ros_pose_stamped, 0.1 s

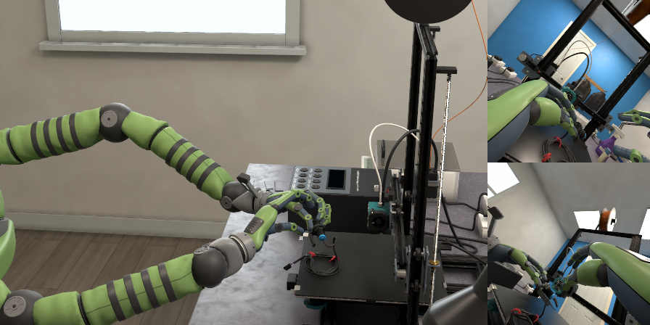R 949 -81 961, 65 61 -45, 25 38 89, 47, tips 16 44 145, 23 106 144, 6 106 144. L 976 18 935, 52 -84 -17, -84 -46 -28, 10, tips 13 -31 146, 25 -55 142, 6 -57 144. Camera 1066 -1643 1732, -14 92 -36, 99 14 -1
right_pose: {position: {x: 0.9493, y: -0.0806, z: 0.9607}, orientation: {x: 0.296, y: 0.797, z: 0.471, w: 0.236}}
right_gripper: {position: 0.0468}
right_thumb: {thumb_x: 0.0162, thumb_y: 0.0439, thumb_z: 0.1453}
right_index: {index_x: 0.0228, index_y: 0.1058, index_z: 0.1440}
right_middle: {middle_x: 0.0064, middle_y: 0.1056, middle_z: 0.1436}
left_pose: {position: {x: 0.9765, y: 0.0178, z: 0.9350}, orientation: {x: 0.608, y: -0.465, z: 0.601, w: 0.231}}
left_gripper: {position: 0.0104}
left_thumb: {thumb_x: 0.0133, thumb_y: -0.0309, thumb_z: 0.1463}
left_index: {index_x: 0.0249, index_y: -0.0551, index_z: 0.1425}
left_middle: {middle_x: 0.0055, middle_y: -0.0574, middle_z: 0.1437}

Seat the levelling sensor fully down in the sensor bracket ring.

right_pose: {position: {x: 0.9492, y: -0.0807, z: 0.9608}, orientation: {x: 0.296, y: 0.797, z: 0.471, w: 0.236}}
right_thumb: {thumb_x: 0.0162, thumb_y: 0.0442, thumb_z: 0.1453}
right_index: {index_x: 0.0228, index_y: 0.1056, index_z: 0.1441}
right_middle: {middle_x: 0.0065, middle_y: 0.1056, middle_z: 0.1436}
left_pose: {position: {x: 0.9769, y: 0.0180, z: 0.9344}, orientation: {x: 0.656, y: -0.401, z: 0.569, w: 0.291}}
left_gripper: {position: 0.0003}
left_thumb: {thumb_x: 0.0156, thumb_y: -0.0491, thumb_z: 0.1446}
left_index: {index_x: 0.0220, index_y: -0.0436, index_z: 0.1376}
left_middle: {middle_x: 0.0054, middle_y: -0.0467, middle_z: 0.1387}
